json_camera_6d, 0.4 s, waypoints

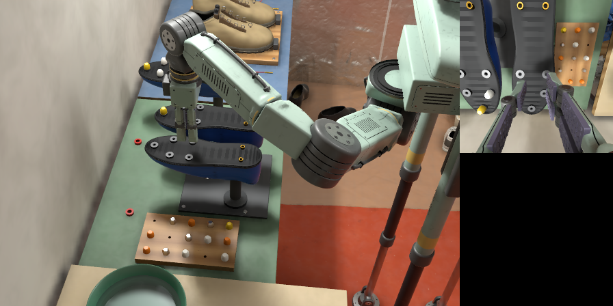R -92 -55 1292, -1 71 70, -11 70 -71, 30. Base. Camera 1869, 0 -71 -70
{"arm": {"position": [-0.092, -0.055, 1.292], "rotation": [0.994, 0.079, -0.071, -0.106, 0.697, -0.709], "gripper": 0.030}, "base": [0.000, 0.000, 0.000]}

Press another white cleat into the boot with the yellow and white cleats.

{"arm": {"position": [-0.059, 0.055, 1.250], "rotation": [0.994, 0.076, -0.074, -0.106, 0.695, -0.711], "gripper": 0.030}, "base": [0.000, 0.000, 0.000]}
